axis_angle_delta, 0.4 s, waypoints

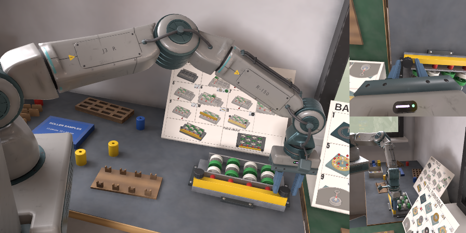R 55 -670 72, 0 0 -100, 28 96 0, 38. Base. Camera -526 -219 648, 85 -20 -50, -19 -98 7

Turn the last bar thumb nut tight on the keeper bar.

position: 0.0 0.0 0.0; rotation: 0.00 0.00 1.00 50.4
